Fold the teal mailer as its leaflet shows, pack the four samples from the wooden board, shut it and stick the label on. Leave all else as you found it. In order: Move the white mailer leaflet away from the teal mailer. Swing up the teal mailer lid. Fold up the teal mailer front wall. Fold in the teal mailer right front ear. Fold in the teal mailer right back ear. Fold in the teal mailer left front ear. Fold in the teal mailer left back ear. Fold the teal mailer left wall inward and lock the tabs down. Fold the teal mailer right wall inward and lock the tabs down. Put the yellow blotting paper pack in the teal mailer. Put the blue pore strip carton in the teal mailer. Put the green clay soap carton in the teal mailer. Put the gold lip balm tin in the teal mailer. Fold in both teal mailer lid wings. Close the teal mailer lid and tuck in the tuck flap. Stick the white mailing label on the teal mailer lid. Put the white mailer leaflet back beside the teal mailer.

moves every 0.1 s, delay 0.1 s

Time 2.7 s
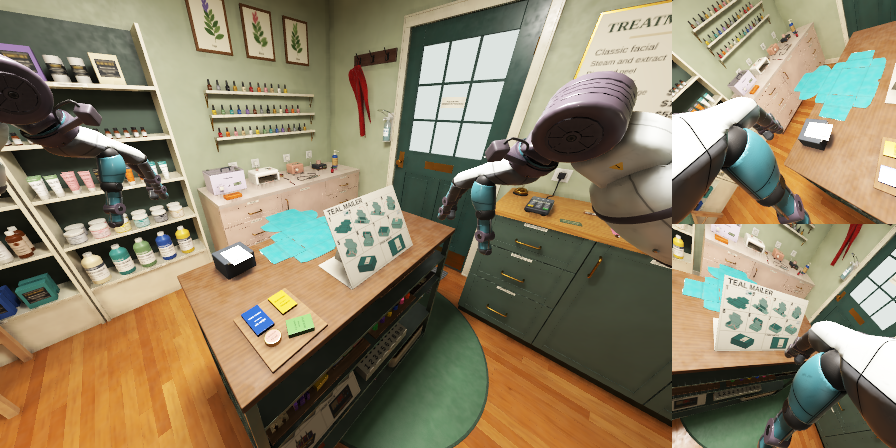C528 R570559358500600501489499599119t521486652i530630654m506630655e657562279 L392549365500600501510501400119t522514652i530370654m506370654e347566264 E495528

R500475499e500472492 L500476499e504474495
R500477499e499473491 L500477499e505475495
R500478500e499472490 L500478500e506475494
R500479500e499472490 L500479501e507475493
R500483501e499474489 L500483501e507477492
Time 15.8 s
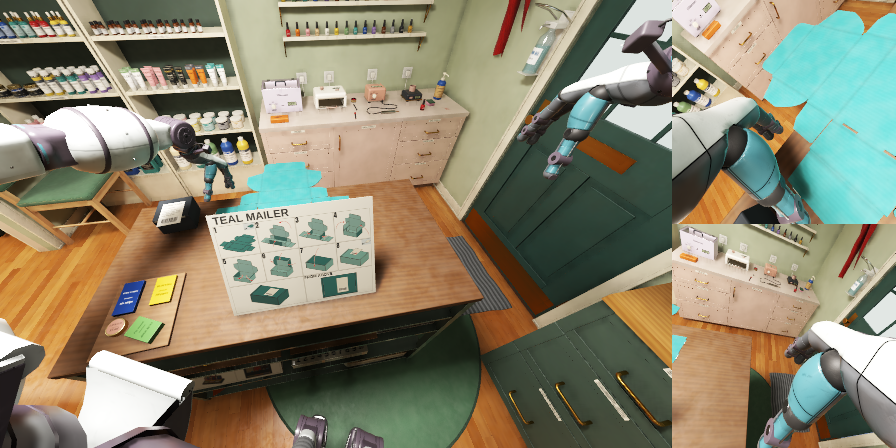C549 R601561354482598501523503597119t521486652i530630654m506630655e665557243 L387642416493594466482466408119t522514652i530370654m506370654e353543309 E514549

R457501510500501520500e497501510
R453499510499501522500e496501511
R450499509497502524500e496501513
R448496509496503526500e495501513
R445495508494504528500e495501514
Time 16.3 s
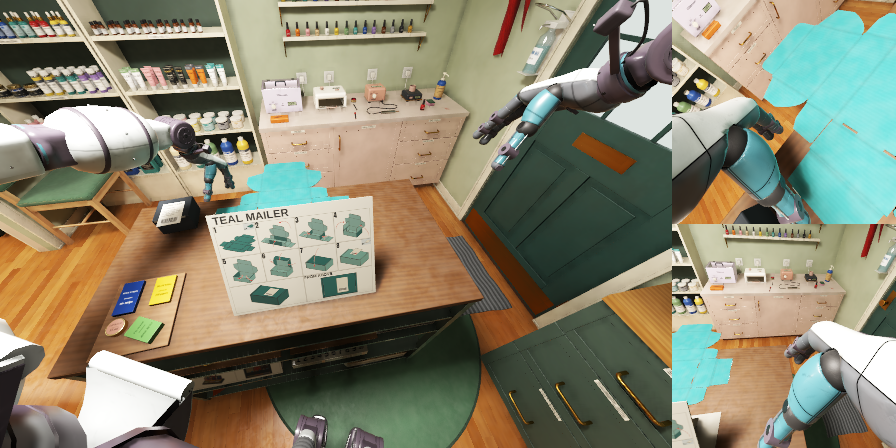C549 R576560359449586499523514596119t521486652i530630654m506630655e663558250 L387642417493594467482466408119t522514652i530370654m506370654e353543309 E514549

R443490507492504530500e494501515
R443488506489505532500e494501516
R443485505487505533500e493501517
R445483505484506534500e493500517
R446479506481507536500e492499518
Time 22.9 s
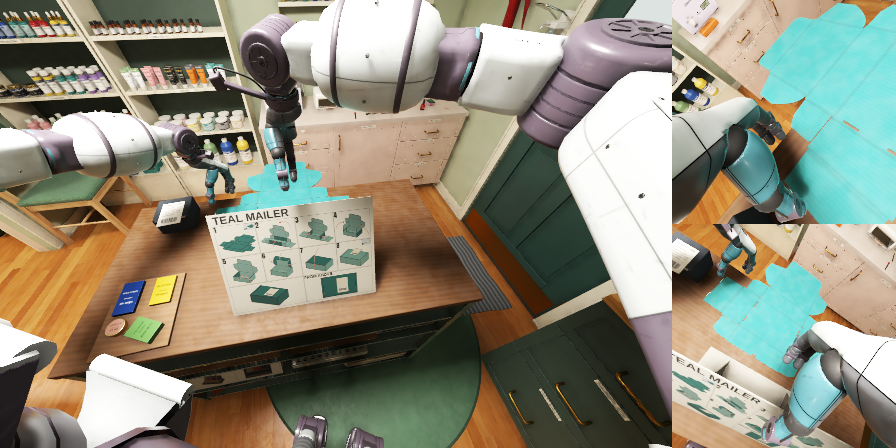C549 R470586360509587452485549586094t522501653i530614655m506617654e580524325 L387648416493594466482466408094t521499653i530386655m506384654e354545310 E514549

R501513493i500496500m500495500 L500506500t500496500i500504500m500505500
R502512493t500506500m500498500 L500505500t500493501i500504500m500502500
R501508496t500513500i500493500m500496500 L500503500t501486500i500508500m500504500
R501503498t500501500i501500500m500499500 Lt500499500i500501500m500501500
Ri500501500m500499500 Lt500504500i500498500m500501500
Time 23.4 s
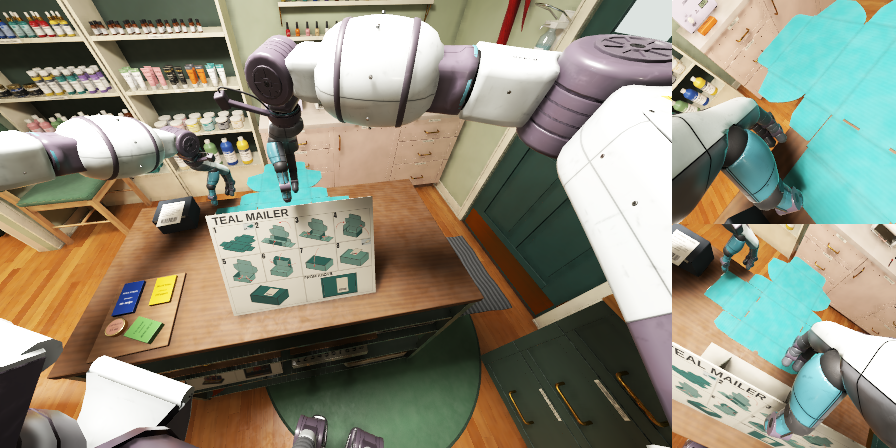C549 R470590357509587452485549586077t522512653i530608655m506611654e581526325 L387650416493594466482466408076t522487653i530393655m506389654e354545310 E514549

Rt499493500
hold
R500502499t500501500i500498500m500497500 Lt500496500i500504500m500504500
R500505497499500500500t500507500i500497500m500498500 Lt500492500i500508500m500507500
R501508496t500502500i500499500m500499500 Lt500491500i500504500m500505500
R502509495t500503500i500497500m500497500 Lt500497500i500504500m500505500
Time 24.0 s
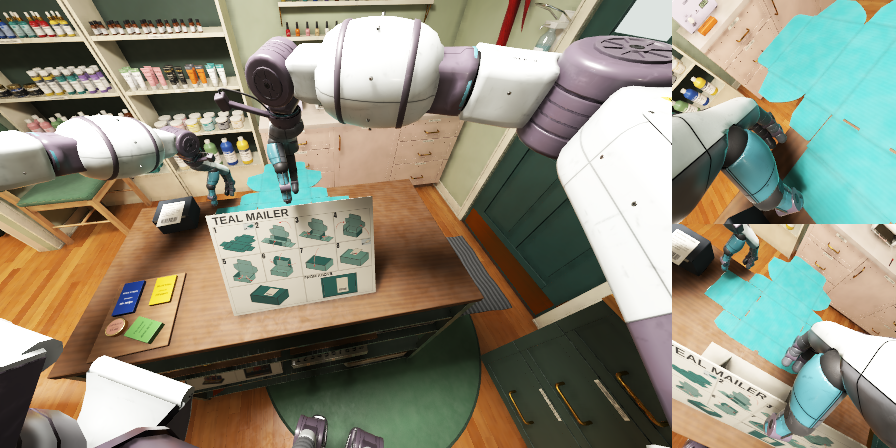C549 R470592356509587452485549586079t521509653i530608655m506609654e581527325 L387650416493594466482466408074t521489654i530395655m506394654e354545310 E514549

R502509495t500504500i500495500m500495500e503501499 Lt500498500i500504500m500505500
R501509494 Lt500498500i500503500m500501500
R501509495t500505500i500495500m500495500 Lt501487498i500509499m500504499
R501510494t500504500i500495500m500495500 L500501500t500500499i500501500m500501500
R501509495t500504500i500495500m500495500 Lt500495500i500504500m500504500
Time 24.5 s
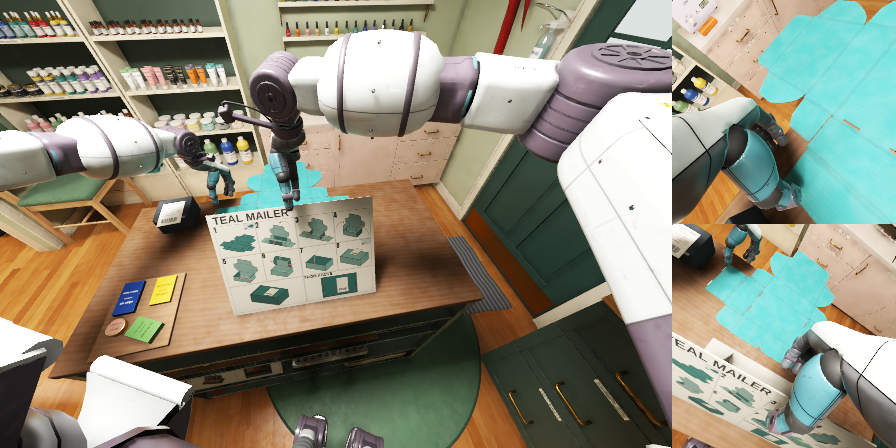C549 R471596354509587451485549586068t522514653i530602655m506603654e583529325 L387650417493594466482466408059t522480653i530403654m506399654e354545310 E514549

R501508495t500504500i500495500m500495500 Lt499506501i500496501m500500501
R501508495t500504500i500495500m500495500
R501509494t500504500i500495500m500495500 Li500497500
R501509494499499500500t500504500i500495500m500495500
R502509495t500504500i500496500m500495500
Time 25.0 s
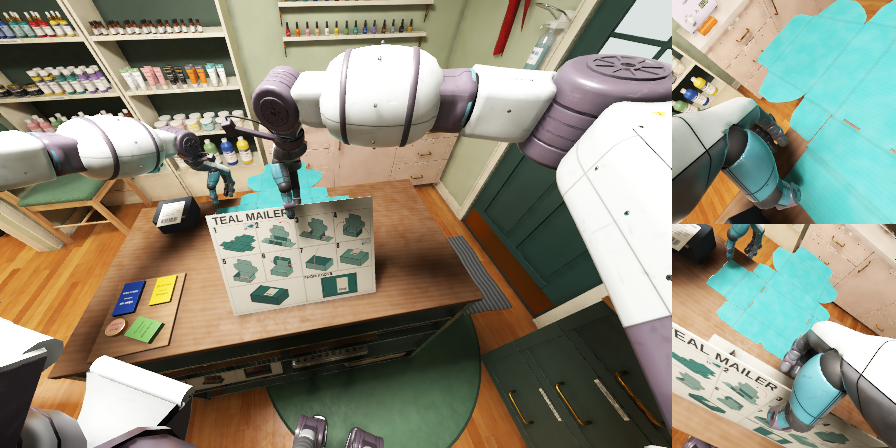C549 R472601351509587451485549586054t522520653i530594655m506595654e584532325 L387650417493594466482466408064t521484654i530399655m506400655e354545310 E514549

R502509495t500504500
R502509495t499500500m499500500
R501507496t500507499i500494499m500498499
Rt500501500i500499500m500499500
Rt500502500i500499500
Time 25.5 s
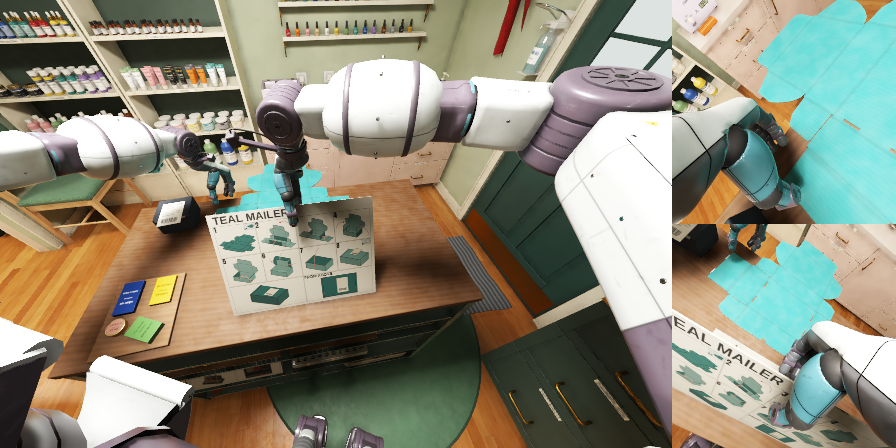C549 R472605349509587451484550585044t521525653i529588654m506591654e585534325 L387650417493594466482466408065t521485654i530399655m506400655e354545310 E514549

Rt500507499i500495499m500497500
Rt500502500i500497500m500498500
Rt500503500i500496500m500495500
Rt500502501i500498501m500496500
Ri500496500m500495500
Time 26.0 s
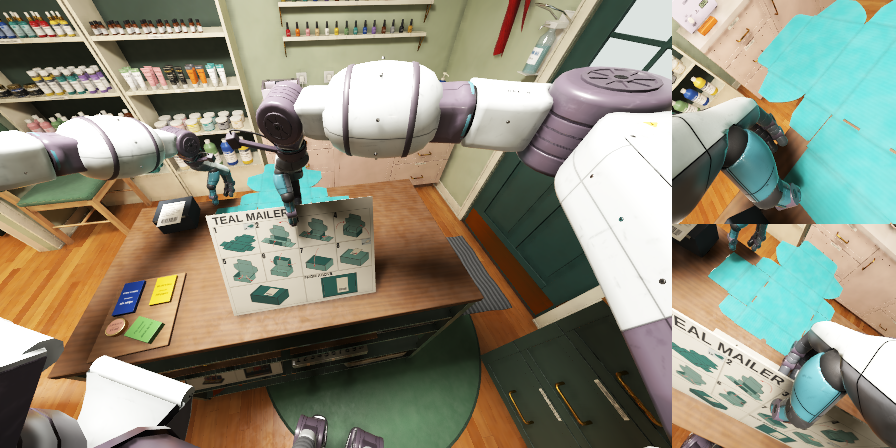C549 R472605349509587451484550585036t521529653i529585654m506587654e585534325 L387650417493594466482466408065t521485654i530399655m506400655e354545310 E514549

Rt500503500i500496500m500495500
Rt500505500i500495500m500496500
Ri500495500m500495500
Rt500504500i500495500m500496500
Rt500504500i500495500m500496500
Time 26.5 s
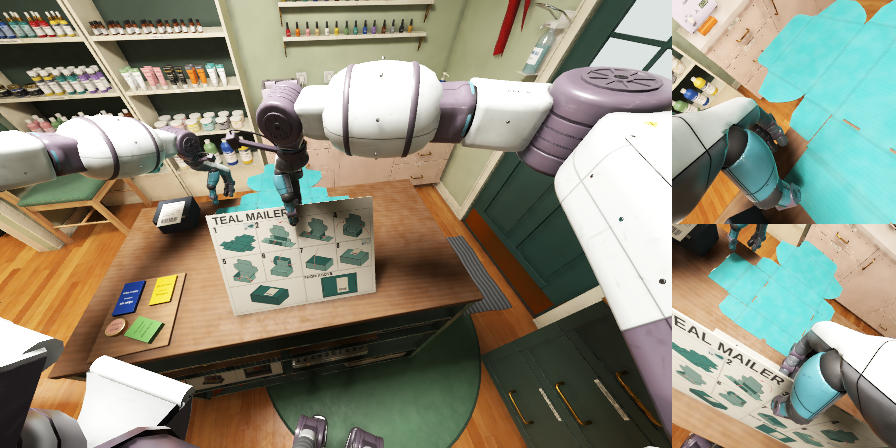C549 R472604349509587451484550585023t522535653i529578655m506580654e585534325 L387650417493594466482466408065t521485654i530399655m506400655e354545310 E514549

Rt500504500i500495500m500495500
Rt499505500i500495500
Rt499505500i500495500m500495500
Rt500505500i500495500m500495500
Rt500505500i500495500m500495500
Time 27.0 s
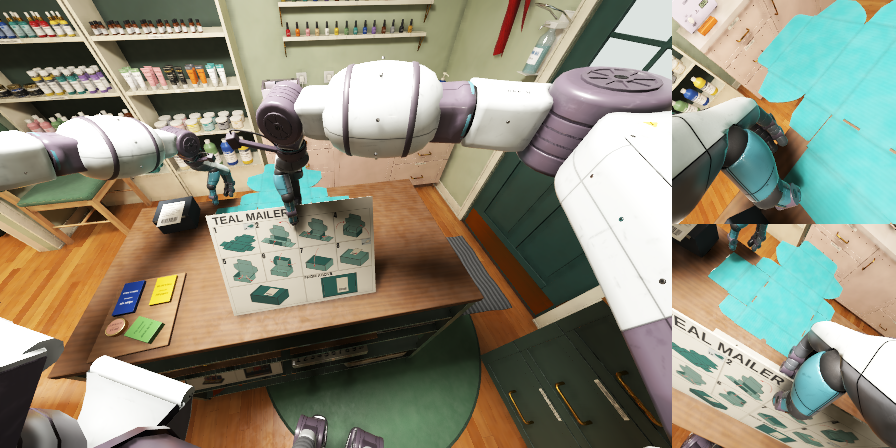C549 R472604349509587451484550585010t521541653i529570655m506573654e585534325 L387650417493594466482466408065t521485654i530399655m506400655e354545310 E514549

Rt500505500i500494500m500495500
Rt500505500m500495500
Rt500502499i500498499m500498500
Rt501514495i500491496m500497498
R500501500t503526490i500483492m500494496
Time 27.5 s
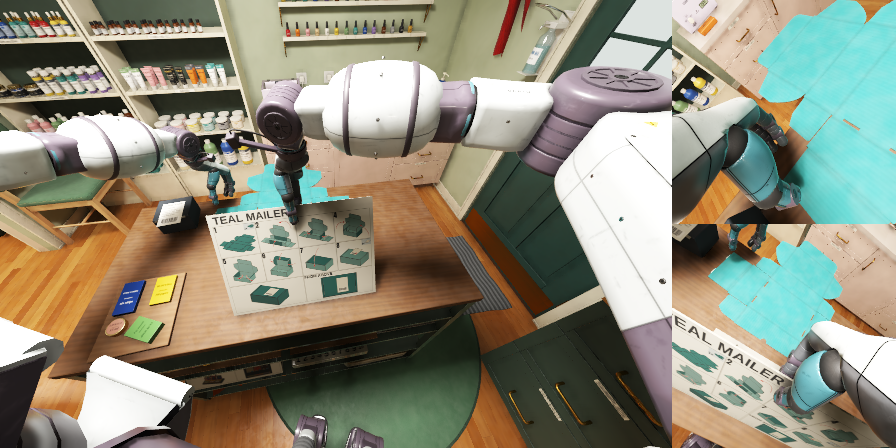C549 R472604349509587451484550585001t521545654i529566655m506567654e585534325 L387650417493594466482466408065t521485654i530399655m506400655e354545310 E514549

Rt504533486i499479490m500492495
hold
Ri497478490m501492496
hold
hold
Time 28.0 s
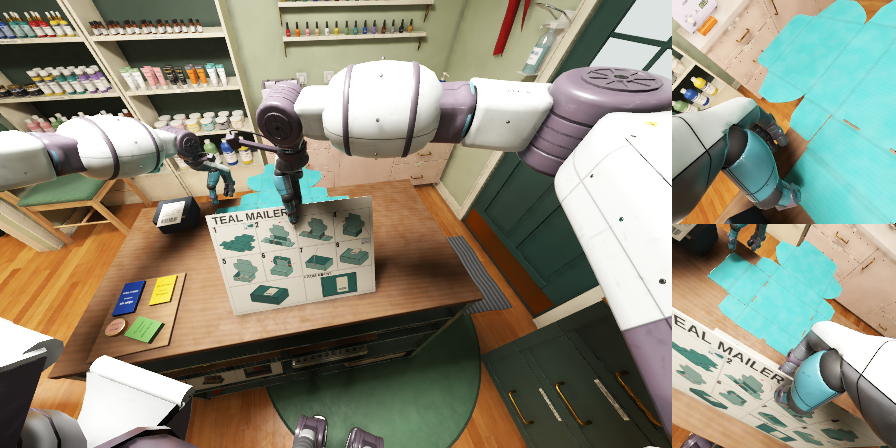C549 R472604349509587451484550585000t521548653i529565655m506566653e585534325 L387650417493594466482466408065t521485654i530399655m506400655e354545310 E514549

hold
R501499500
R501497500
R500495500
R499494500
R499493500
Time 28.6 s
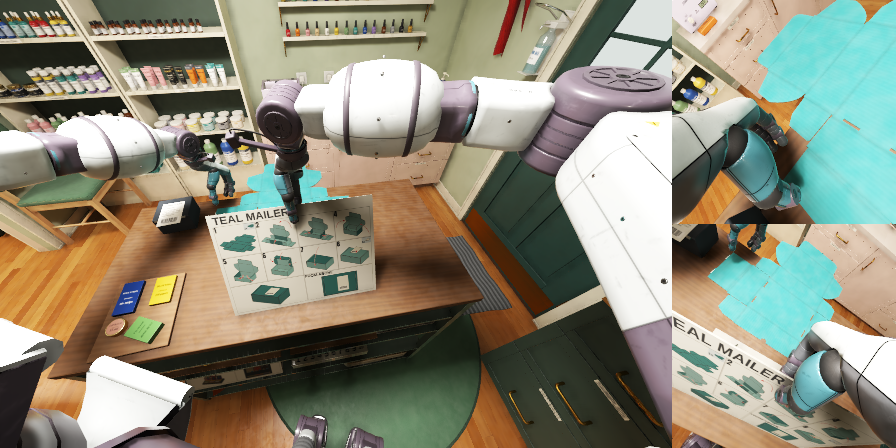C549 R472603349509587451484550585000t521548653i529564655m506566653e585533325 L387650417493594466482466408065t521485654i530399655m506400655e354545310 E514549

R500493500
R500492500
R500493500
R500493500e499493500
R500493500
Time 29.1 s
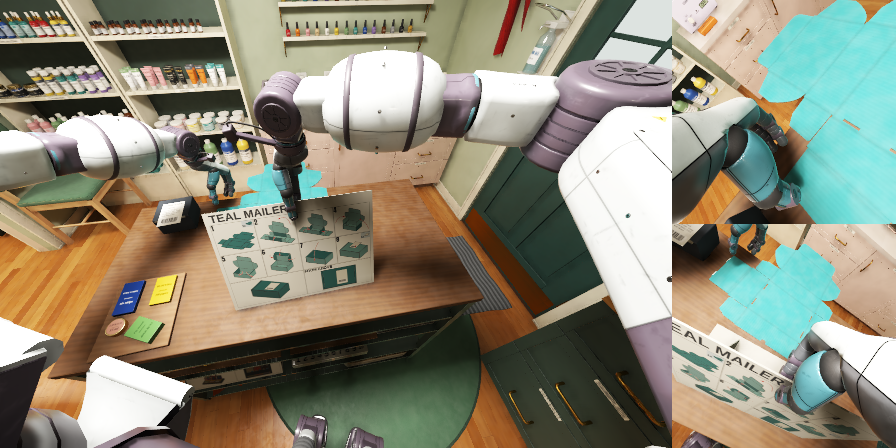C549 R472600349509587451484550585000t521547653i529564654m506566653e585531325 L387650417493594466482466408065t521485654i530399655m506400655e354545310 E514549

R500494500
hold
hold
hold
R507497503499503499500
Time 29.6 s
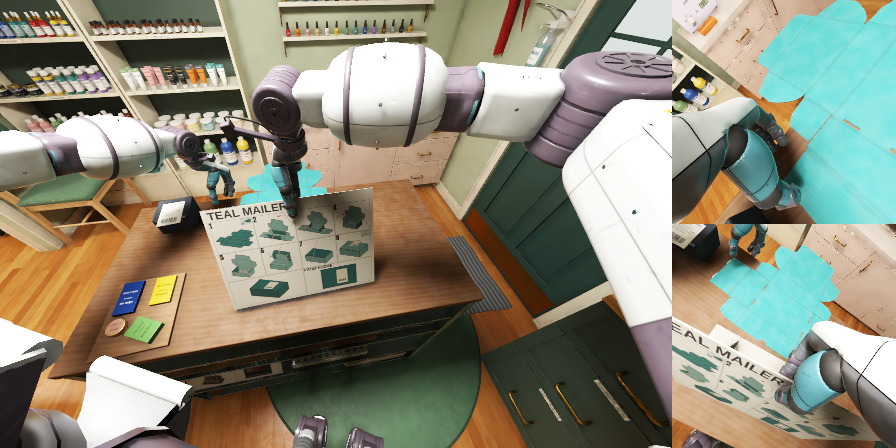C549 R472599349509587451484550585000t521547653i529564654m506566653e585530325 L387650416493594466482466408065t521485654i530399655m506400655e354545310 E514549

R515495507499506499500
R525492511498509500500
R534491514498512500500
R546491520497517500500
R555493524497521500500e539496483
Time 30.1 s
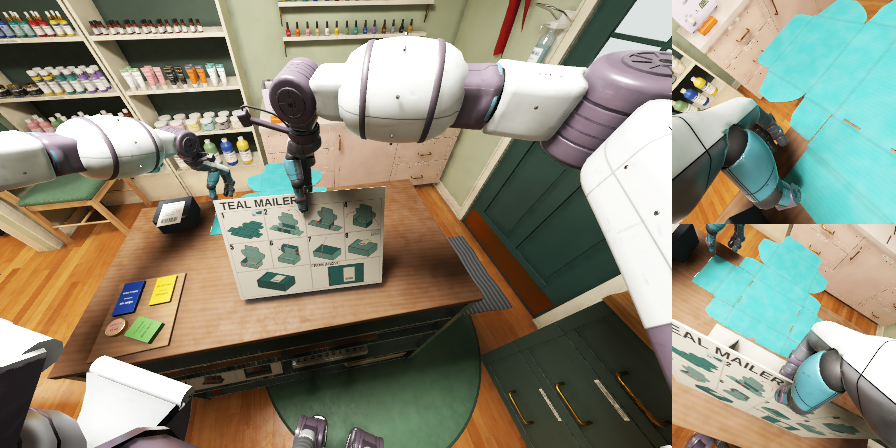C549 R483596353502586448496552586000t521547653i529564654m506566653e596529321 L387650416493594466482466408065t521485654i530399655m506400655e354545310 E514549

R561497526496523500500e542498480
R563498526496523500500e541499479
R563500527496524500500e539502479
R563500526497524501500e536503479
R563499526498524500500e534502478
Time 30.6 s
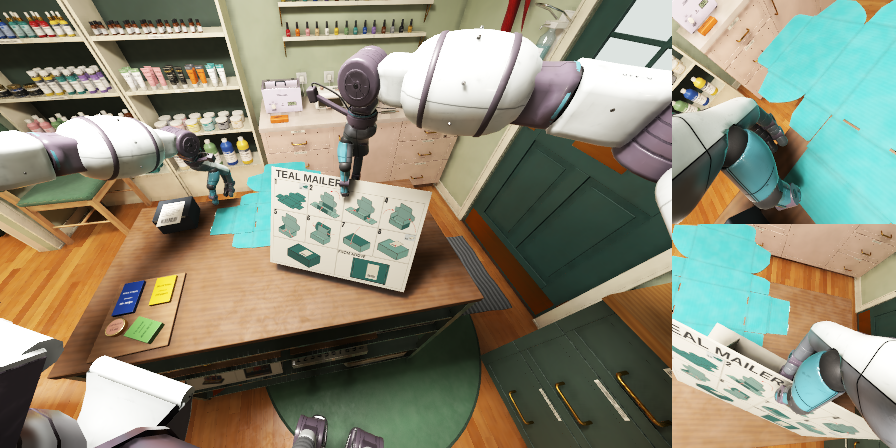C549 R512595366480582447529557577000t521547653i529564654m506566653e616529310 L387650416493594466482466408065t521485654i530399655m506400655e354545310 E514549

R563499525499523500500e531500478
R562499525500523499500e528500479
R562500525500524499500e525501479
R562499525500524500500e522501481
R562499524500524500500e520500482
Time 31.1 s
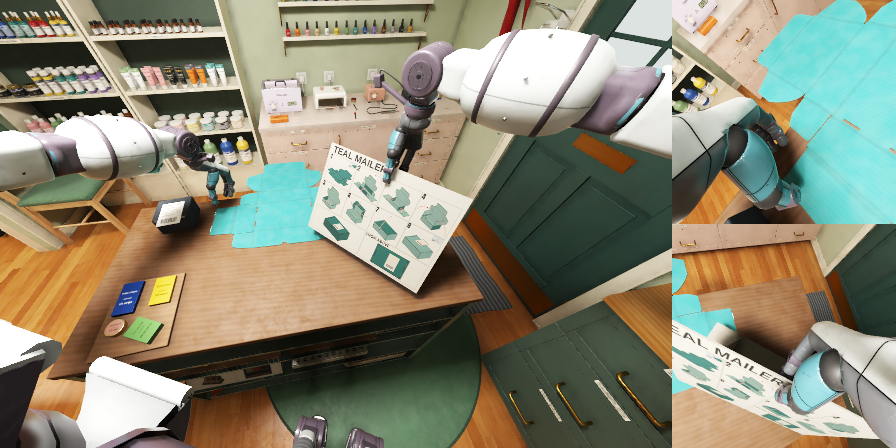C549 R543594380459582459558558558000t521547653i529564654m506566653e630530300 L387650416493594466482466408065t521485654i530399655m506400655e354545310 E514549

R562501524500523500500t506532485i500478489e517501484
R561500524500523499500e514501487
R560501524500523499500e511501489
R556505522500522500500e509504492
R549507519500519500500e507504493
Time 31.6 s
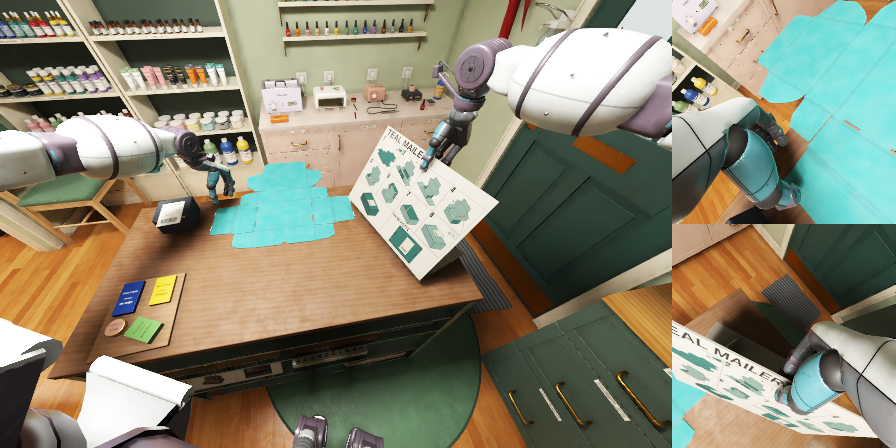C549 R573595393447582478576558530000t521547653i530564654m506566653e636531294 L387650416493594466482466408065t521485654i530399655m506400655e354545310 E514549

R540506516500516500500e504503496
R528506511500512499500
R519504508500508499500
R509501504
hold
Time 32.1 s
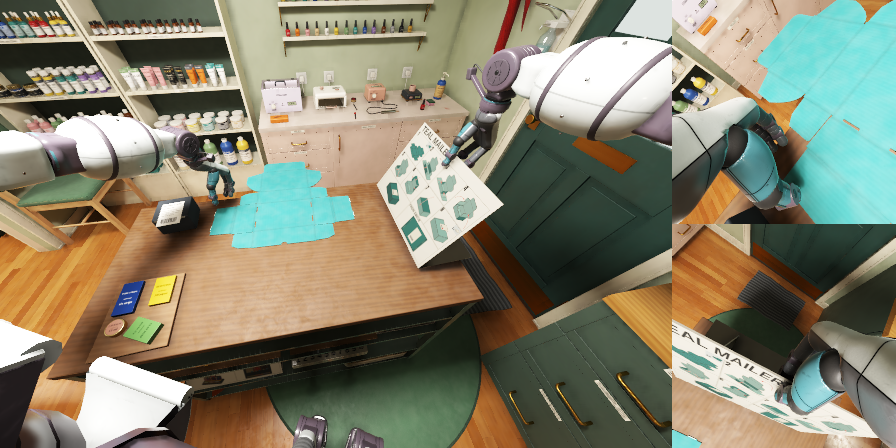C549 R589598400443582491581557512000t521547653i530564654m506566653e637532292 L387650416493594466482466408065t521485654i530399655m506400655e354545310 E514549

hold
hold
hold
R499499500
R499499500501500501500
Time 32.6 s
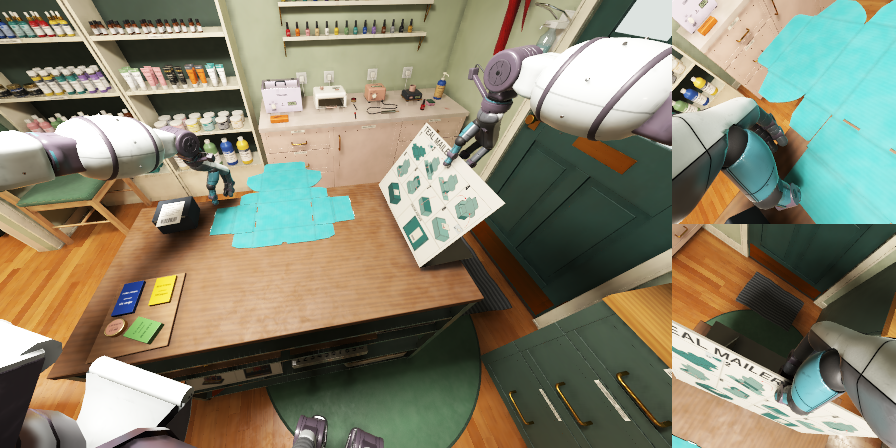C549 R589598400444582491581557512000t521547653i530564654m506566653e637532293 L387650416493594466482466408065t521485654i530399655m506400655e354545310 E514549

hold
R500499499
hold
hold
R498503500
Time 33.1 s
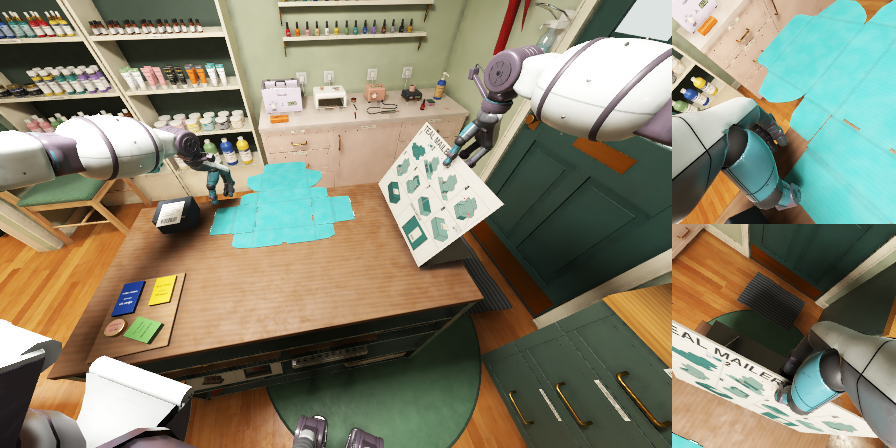C549 R589598400443582491581557513000t521547653i530564654m506566653e638533292 L387650416493594466482466408065t521485654i530399655m506400655e354545310 E514549

R497506500
R496508499
R497508499
R499507499
R501507500
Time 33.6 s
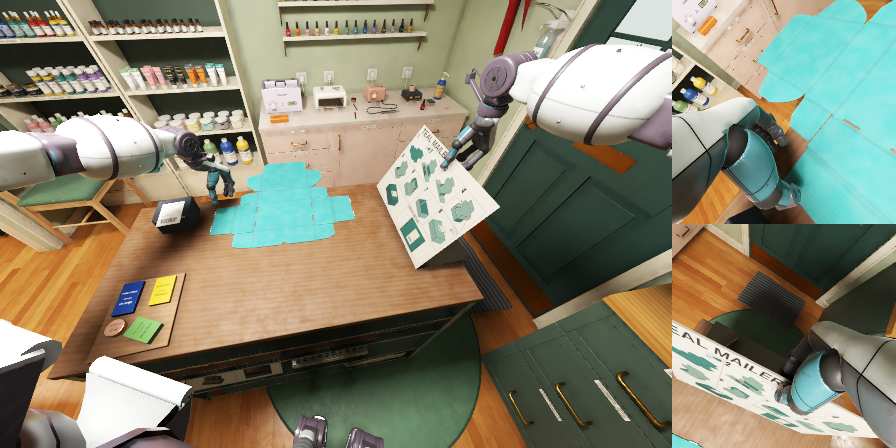C549 R588602400443582491581557513000t521547653i530564654m506566653e638535292 L387650416493594466482466408065t521485654i530399655m506400655e354545310 E514549

R502506500
R502505500
R501503500
hold
hold
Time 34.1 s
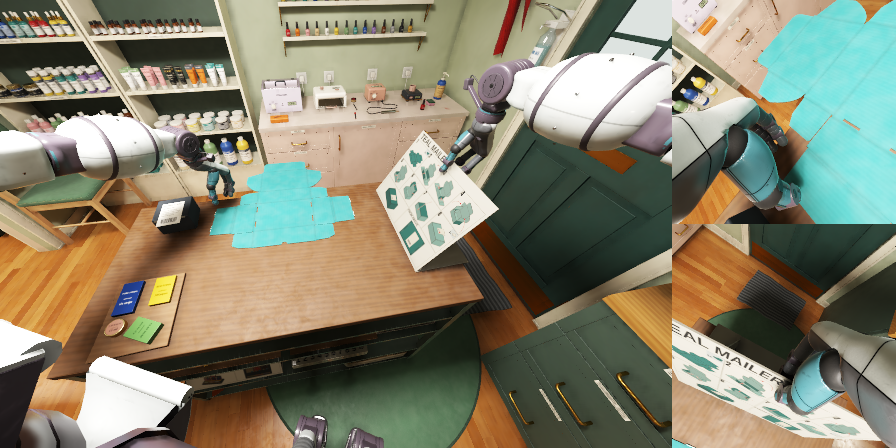C549 R588604400443582491581557513000t521547653i530564654m506566653e638536293 L387650416493594466482466408065t521485654i530399655m506400655e354545310 E514549

R500501500
R500504500t504525491i499483493m500494498
Rt501509497i500494498m500498499
Rt500499500i501500500m500501500
Ri501501500
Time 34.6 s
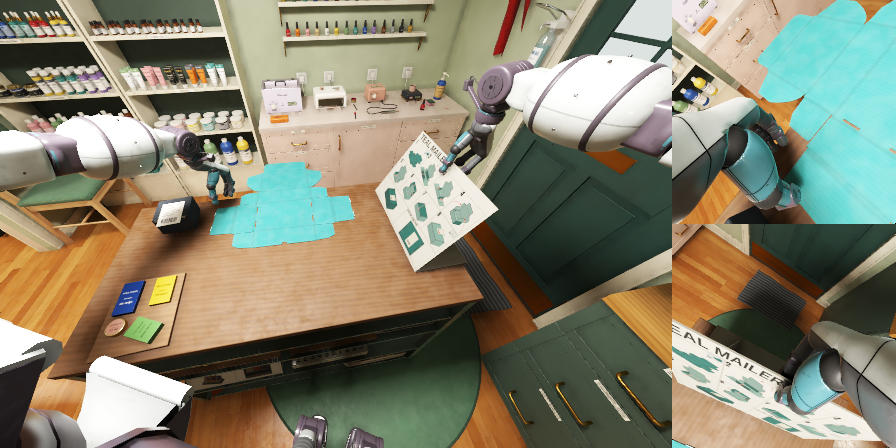C549 R588605400443582491581558513000t521546653i530564655m506566653e638536293 L387650416493594466482466408065t521485654i530399655m506400655e354545310 E514549

Ri500501500m500501500
Rt500500499i500501500m500501500
Rt500498499i500503499m500504500
Rt500494499i500510499m500508500
Rt501492500i500512500m500509501
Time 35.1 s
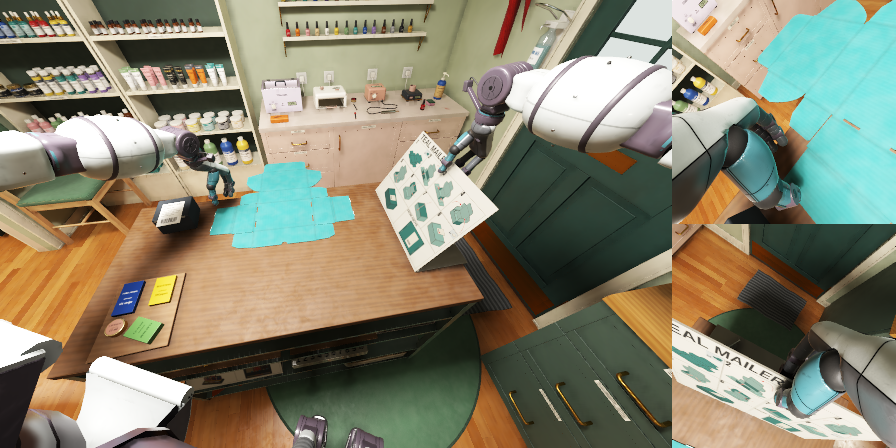C549 R588605400443582491581558513007t521542652i530569654m506571653e638536293 L387650416493594466482466408065t521485654i530399655m506400655e354545310 E514549

Rt501495501i500509501
R501498500
R505490501t500498500i500503500m500504500
R511480502t500499500i500502500m500503500e500488498
R514471503t500496500i500505500m500506500e500484498
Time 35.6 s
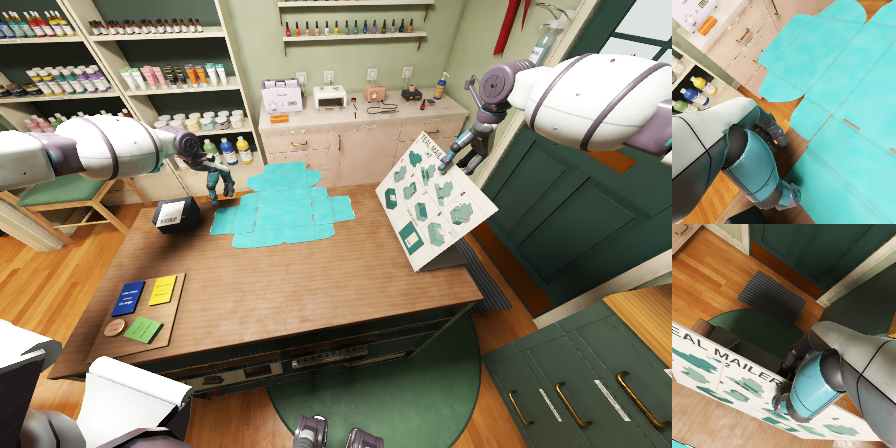C549 R590602401443582491581558513022t522536653i530579654m506579654e638535292 L387650416493594466482466408065t521485654i530399655m506400655e354545310 E514549

R513467502t500498500i500502500m500502500e500484498
R512468501t500497500i500503500m500503500e500486499
R507467504500498499500
R483473510502486496500t500496500i500504500m500504500
R454486516504473492500t500498500i500502500m500502500
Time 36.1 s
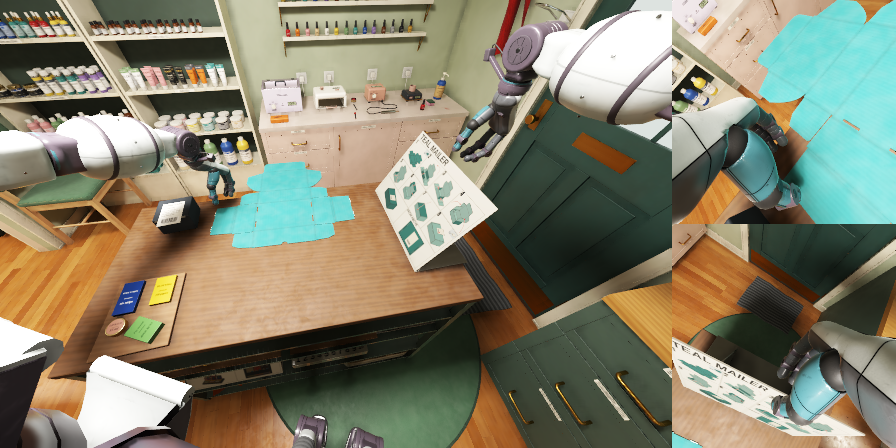C549 R593586403445583489581556518030t521533653i530583655m506584654e636527293 L387650417493594466482466408065t521485654i530399655m506400655e354545311 E514549

R436494520505466489500t500495500i500504500m500504500e466489531
R432495522506465489500t500498500i500502500m500502500e464488530
R433499521506464490500t500495500i500505500m500505500e463491528
R435508520506465492500t500498500i500502500m500502500e464500527
R439520520506467495500t500495500i500504500m500504500e466509525
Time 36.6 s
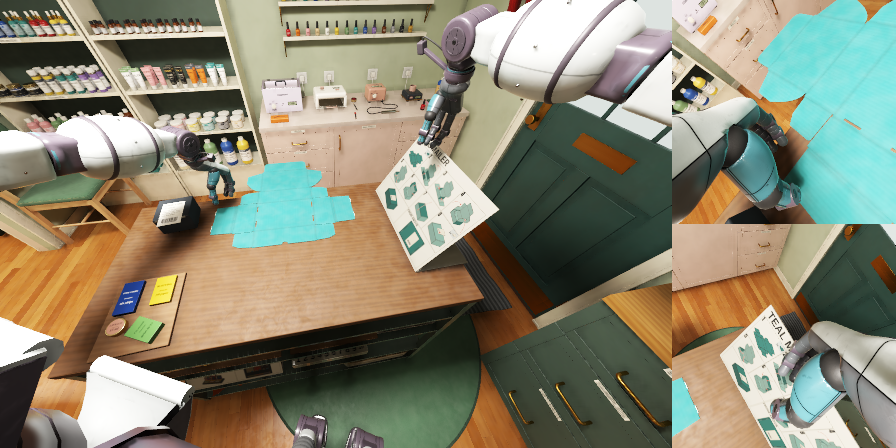C549 R563586412473592471562539568041t521527653i530589655m506589654e619523308 L387650417493594466482466408065t521485654i530399655m506400655e355545310 E514549

R442532521506470497500t500498500i500501500m500501500e469517523
R443539521506471499500t500495500i500505500m500505500e470523521
R444542521506472500500t500498500i500502500m500502500e469526520
R444541521506472500500t500495500i500505500m500505500e467527518
R445541520506472500500t500498500i500501500m500501500e464528518
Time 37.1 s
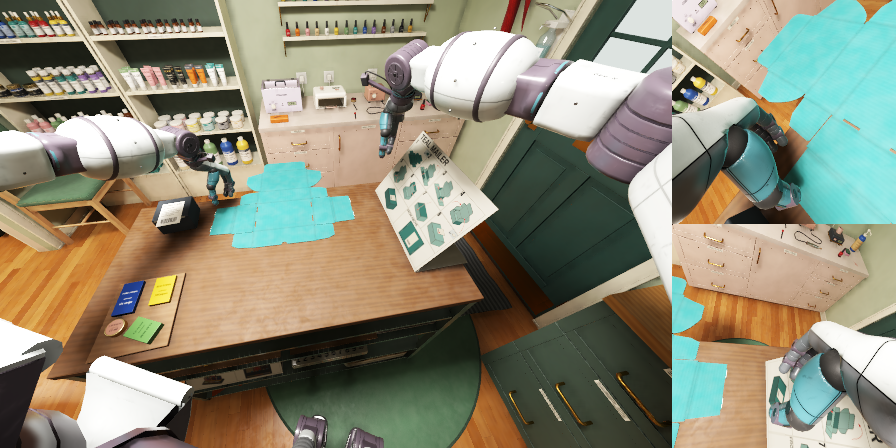C549 R534603422492595470520531593050t521523653i530593655m506593654e601533319 L387650416493594466482466408065t521485654i530399655m506400655e354545310 E514549

R444543519506472500500t500496500i500504500m500504500e461531517
R446543519506472500500t500494500i500506500m500506500e459531515
R446544519506473500500e455533513
R451547518505475500500e454535511
R463552513504482500500e461536507
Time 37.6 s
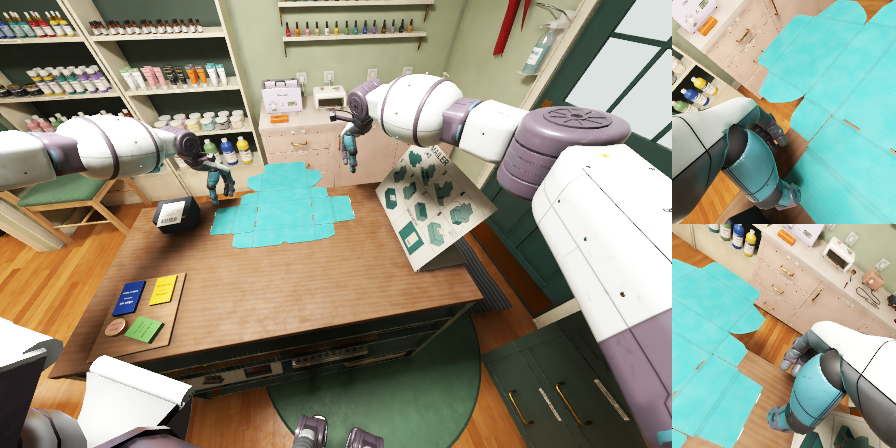C549 R508624432506597477475524594063t521516653i530600655m506600654e578549327 L387650417493594466482466408065t521485654i530399655m506400655e354545310 E514549

R478557509503489500500e471536502
R491559504502495501500e480534499
R498556501e486536496
R502538500e494526496
Re499513497
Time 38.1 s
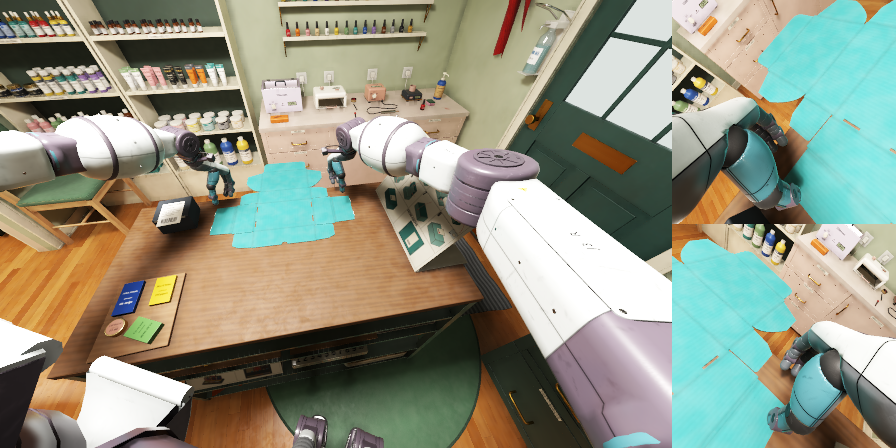C549 R502650433507598479465522591064t521516653i530600655m506601654e567565326 L387650416493594466482466408065t521485654i530399655m506400655e354545310 E514549

hold
R500501499
hold
hold
hold
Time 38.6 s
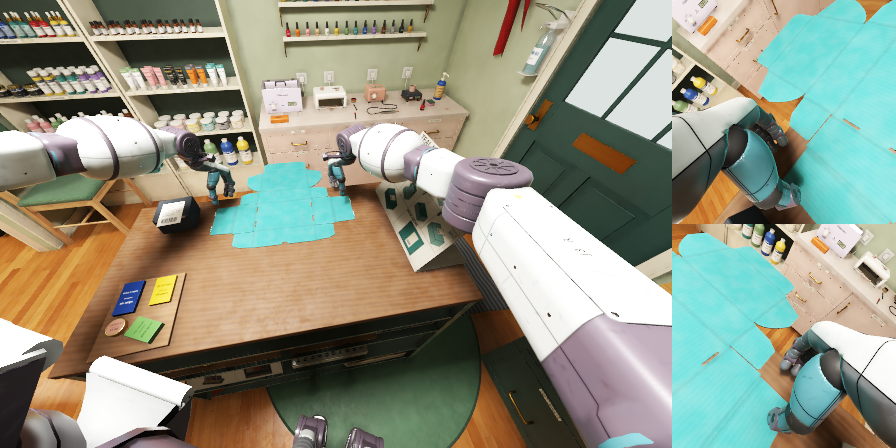C549 R502651434507598480465521591064t521516653i530600655m506601654e567566326 L387650416493594466482466408065t521485654i530399655m506400655e354545310 E514549

R501500501
hold
hold
hold
R500513500 L498513499
R500526499500501500500 L497526499
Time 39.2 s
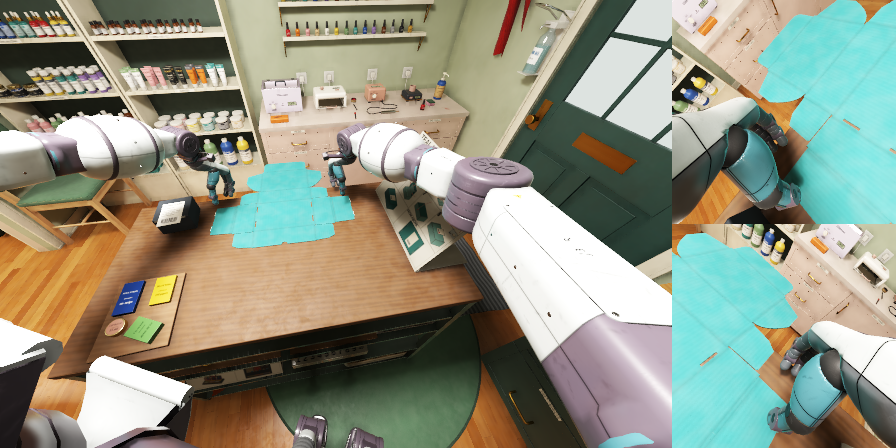C549 R502652434507598481465521591064t521516653i530600655m506601654e566567326 L387651417493594467482466408065t521485654i530399655m506400655e354546311 E514549

R499531499 L497531499500501500500e506508507
R499521501 L498521501
R501514500 L499512500
Ri500506501 Li500495501
Ri500506501m500501501 L499511499i501494501m500498500
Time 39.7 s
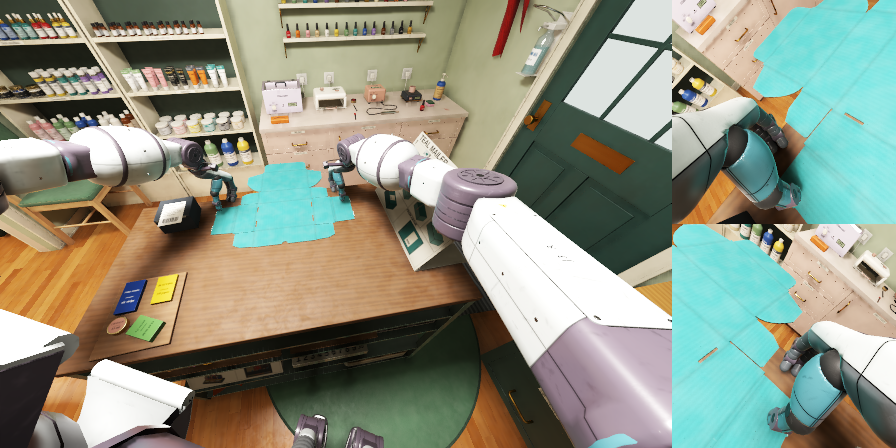C548 R502659436505598483466518592063t521516653i530597654m506601654e563572327 L386658419494595469481468407062t521485654i529403654m506401654e356548314 E514549

Ri500506501 Li501494501m499497500
Ri500507501 Li501493501
R502512495i500508501 L499511494i501492501
R503512487i500509501 L501510486i501491501
R505511478i500509501 L503510476i502491501m500498501
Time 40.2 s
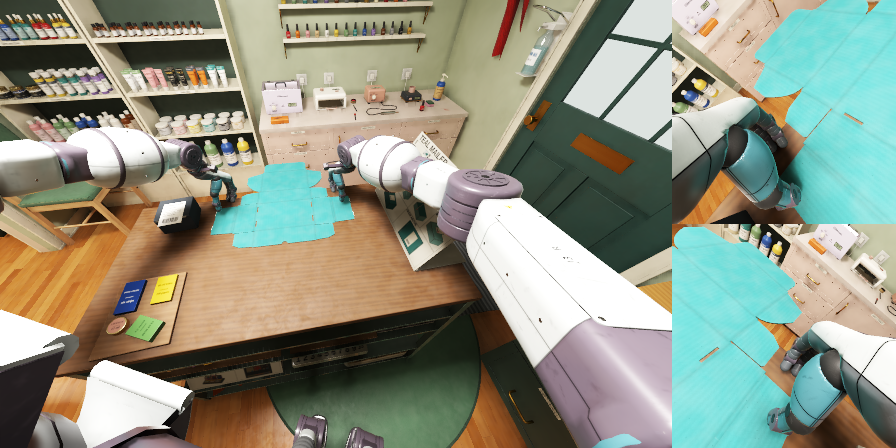C548 R502658434505599484466516592066t521515653i529602654m506601654e568572326 L387658416494595470481470407066t521485654i528399654m505398654e354548311 E514549

R505512471i501505501m500500501e530495496 L504512469m500500501
R505513466i502497501 L504513465m501501500
R504513465i503485502 L503513463i504503501
R505512465i503478502m500499499 L502514463i504508501
R506512466i502476502 L502514463i503513501
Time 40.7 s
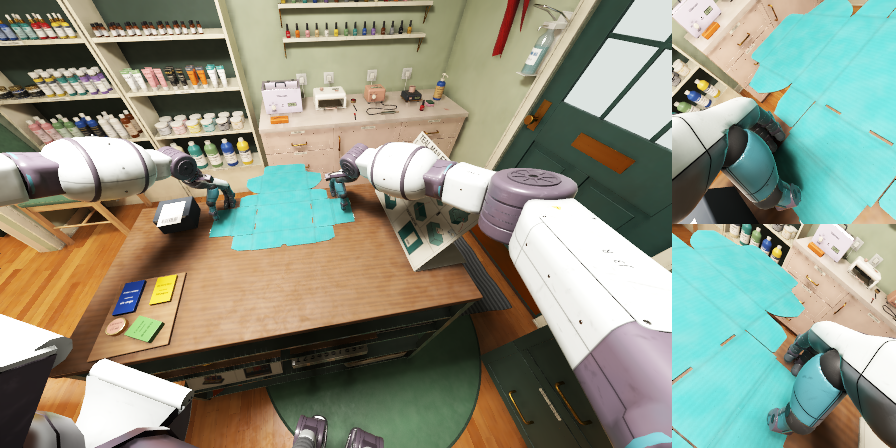C548 R504658419504599487466514593074t521515653i529618654m506602655e587569322 L389657402495596473481473406072t521485654i530387654m506399655e345546299 E514549

R506512466i502473501e517496495 L503514463492501502500i502515501
R507512466i501473500 L503514462i501517501
R506506472i500475499 L502503472i501516500
R504493485494499496500i500482498 L501482489i500514500
R505486485500498498500i500491499 L509467514497498501500e504491508
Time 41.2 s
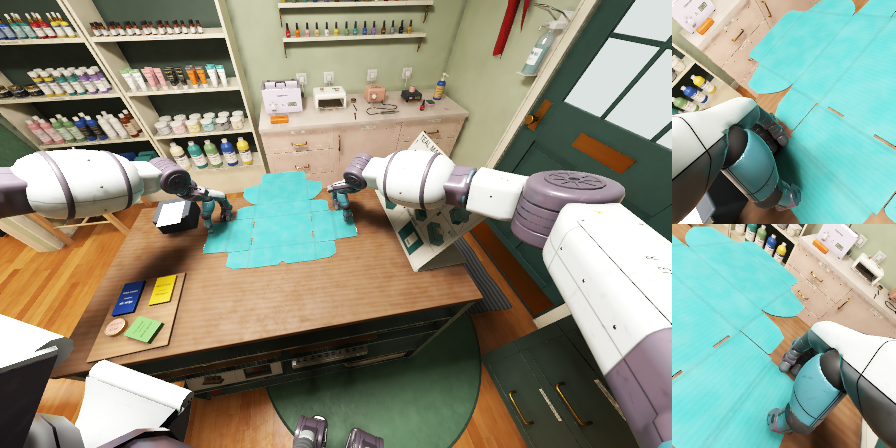C548 R506657404505599484466517592058t521515653i531588654m506600654e597567318 L390655387494595469481469407063t521485654i532405654m506399654e340545288 E514549

R509486469509497502500i500504501 L522463534502495500500i499498500
R513502455512496505500i499512501 L534475541506492501500i499493500
R511520458510497505500i499513501e537519473 L540486542507491501500i499493500
R506524476505498504500 L541489546509490501500
R500521491i500504500 L539493548510490500500i499498500e526498538
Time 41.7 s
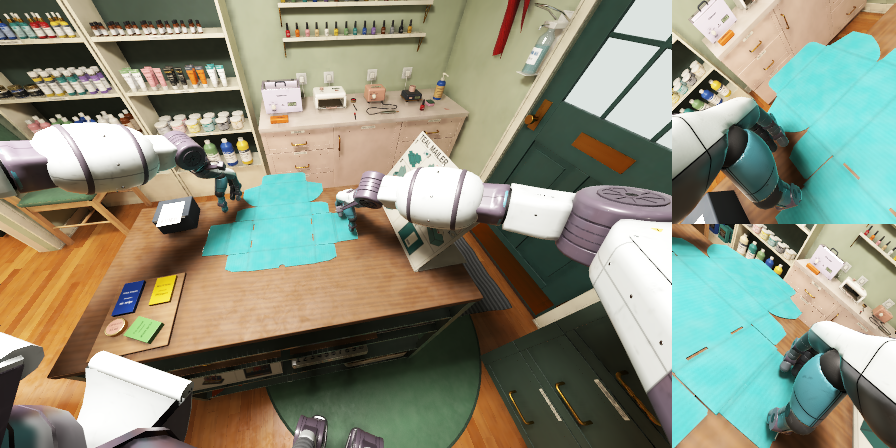C548 R510657391500600501461500592064t521516653i530599655m506600654e614570308 L405642408497598479494479402065t521485654i530401654m506399654e347543302 E514549

R498517498 L538495548510490500500e528498537
R499517499 L539494547510490500500e530499537
R500518498500500500500 L541494546510490500500e532503537
Rt502504501i501504501m500501501 L542494547511490500500e533504536
R500518498 L533496540509492500500
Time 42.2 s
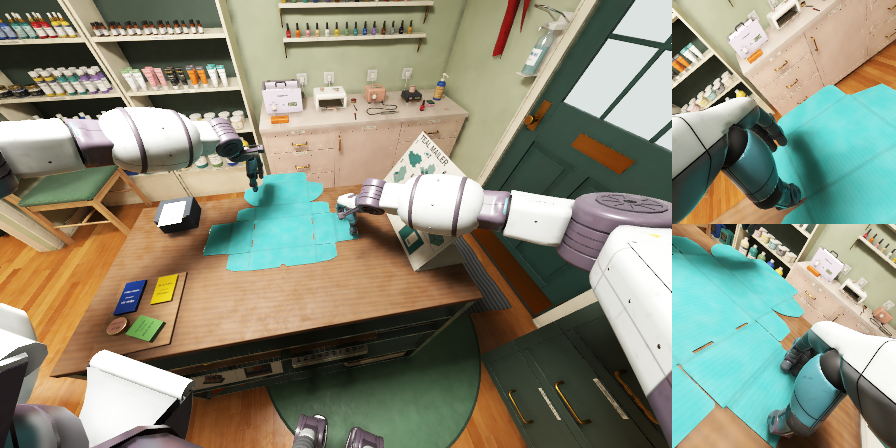C548 R510659392500600500461500592066t520514653i529599654m506601654e614571309 L426637433500600495511495401065t521485654i530400654m506399654e363543322 E514549

L517499523
Rt503503501i501504501 L503502508
R500519498t503504501
Ri501505500
hold
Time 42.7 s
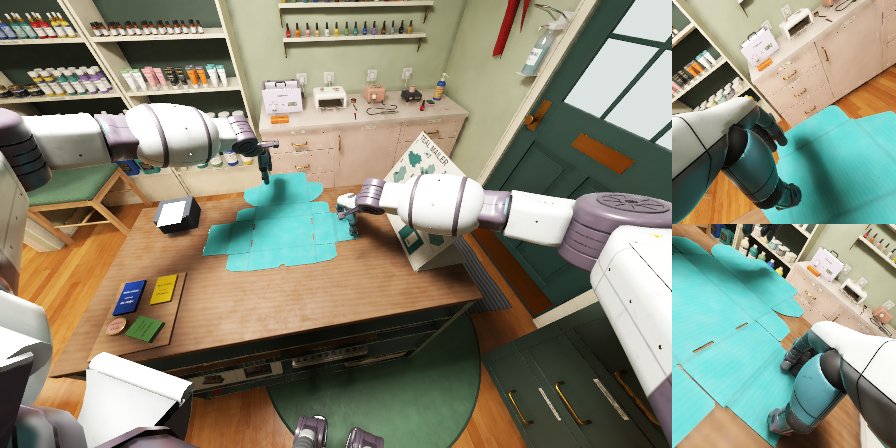C548 R510659391500600500461500592065t520515654i529599655m506601655e615570309 L431636438500600500515500401065t521485654i530400654m506399654e367544325 E514549

Rt504504500i501505500
L500503504
L499503505
R500519499500500500500t505505500 L499503506
R500519499
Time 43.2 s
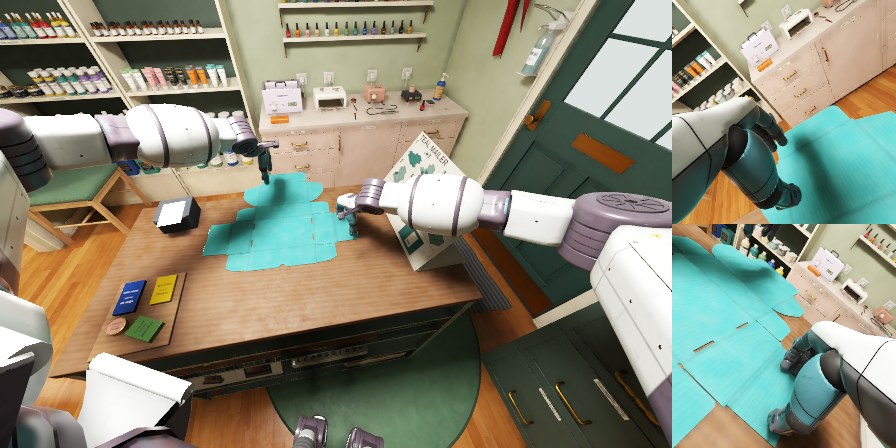C548 R510659391500600500460500592066t520514653i530601655m506601654e614570308 L430637438500600500515500401065t521485654i530400654m506399654e367544326 E514549

L500503503
hold
Rt505505500
L500502503500500500500
Rt506506500 Lt516492501i501489500m500496501
Lt550467493i503466495m499480502
